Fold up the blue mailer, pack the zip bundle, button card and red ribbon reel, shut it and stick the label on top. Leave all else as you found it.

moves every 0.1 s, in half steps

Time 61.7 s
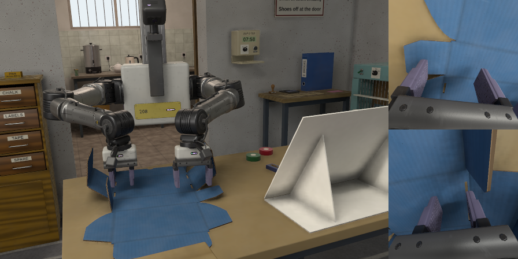C514 R442598491500600501402500483044e381543544 L496595481498599485402496482082e529542563

R500548498 L565518478
R498526500 L548518495502500502500
R496524503 L529514502
L513508504502500500500
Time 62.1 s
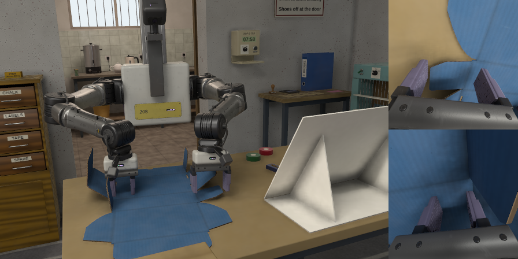C514 R442603490500600500402500482044e381546544 L507598478497599485402494482082e532545563

hold
hold
hold
L500514502
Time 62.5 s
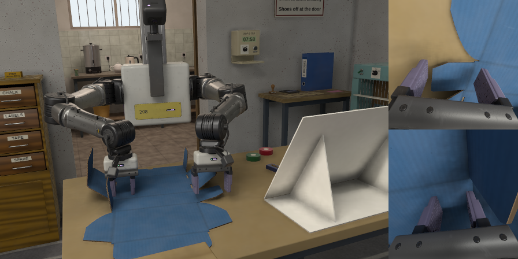C514 R442603490500600500402500482044e381546544 L507598478498599485402495482082e532546563

L501526504
L494524503
L488506500
L488494500
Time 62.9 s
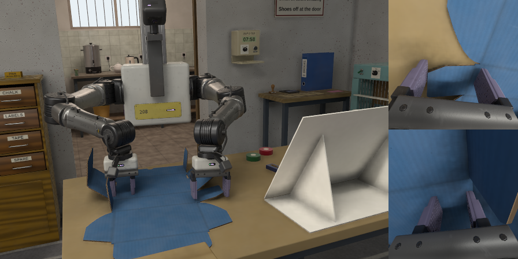C514 R442603490500600500402500482044e381546544 L505601478498599485402495482082e531548563

L492484501
L492474499
L488466500
L480460499
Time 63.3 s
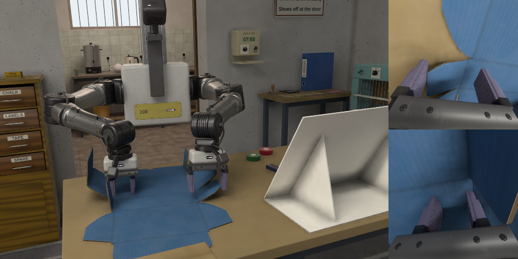C514 R442603490500600500402500482044e381546544 L504595478498599485402495482082e530545563

L471456496
L461458494496500501500e471474496
L450464494492500499500e471470496
L441476497491500497500e469480499
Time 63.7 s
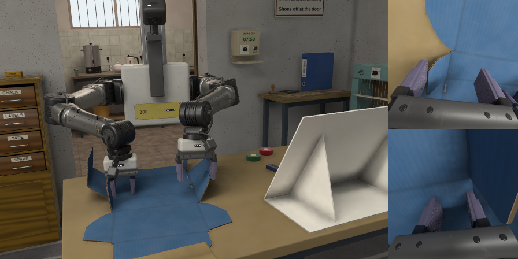C514 R442603490500600500402500482044e381546544 L495587476498598482402495483082e524540562

L431486501491500497500
L430502505492500499500
L430516505490498500500
L434532506492498499500
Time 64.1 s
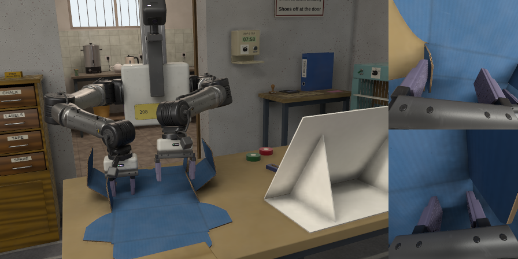C514 R442603490500600500402500482044e381546544 L480588476500597475402495482082e518539561

L440546507
L457556507498500500500
L473552506
L493518507
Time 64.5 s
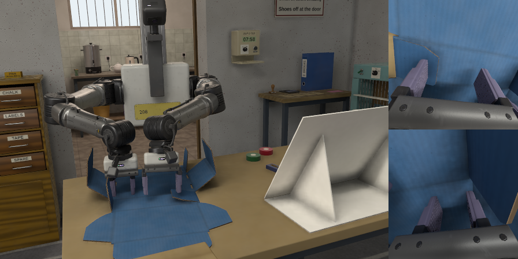C514 R442603490500600500402500482044e381546544 L472598477500597474402495482082e512545561

L507476509e518478499
L520436513502500500500e535450505
L523416519
L521424517502500502500
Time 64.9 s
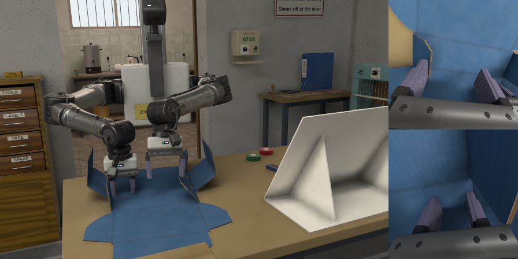C514 R442603490500600500402500482044e381546544 L475584480500597474402495482082e518537561

L514448512
L505476507
hold
L500500502
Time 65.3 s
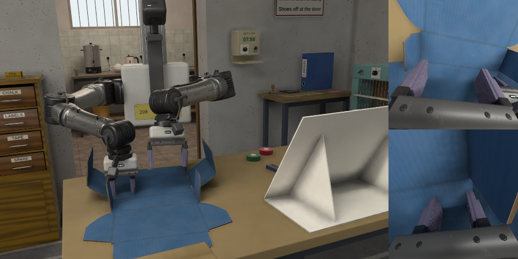C514 R442603490500600500402500482044e381546544 L477579481499597475402495482082e521533562

hold
hold
L500502502
R496522503500500500481 L502502502502502500500
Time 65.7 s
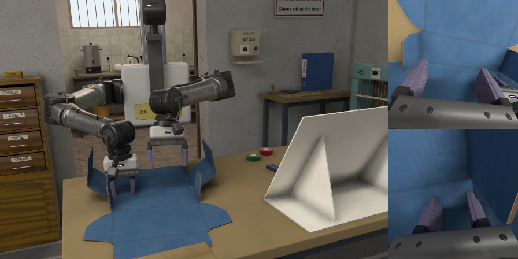C514 R442603490500600500402500482044e381546544 L477579481499597475402495482082e521533562

R496510503 L506502501502512498500
R499494504 L510500502501524494500
R502464514500496500500 L521500503502544490500
R511436529496492501500 L527500502504560487500
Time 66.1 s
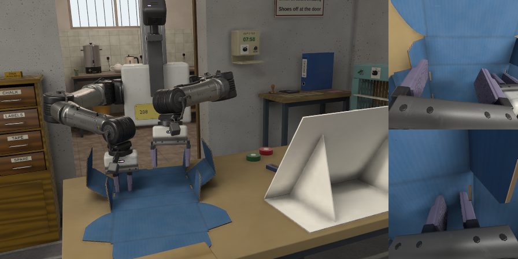C514 R442598493500600500402500481025e380545544 L480579482499597477400500506082e522534562

R526436563492486503500e479454505 L532500499504566487500
R540452599493478507500e479456507 L534498499504568485500e514500500
R546464616491472507500e489462506 L535500503506570485500e513496504
R546470614487464510500e501466504 L533500503506570485500e511494504
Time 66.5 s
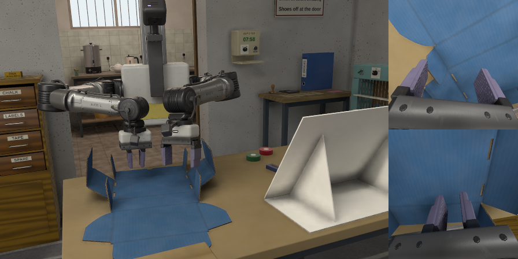C514 R450588513496600492407494465025e376536546 L487579482498598481416509554082e525534563

R543478605480446515500e514464502 L534500499504570485500
R544486598475430520500 L534498499504570485500
R543494593471416523500 L535500501504570485500
R546500586467410523500 L535502501504568485500
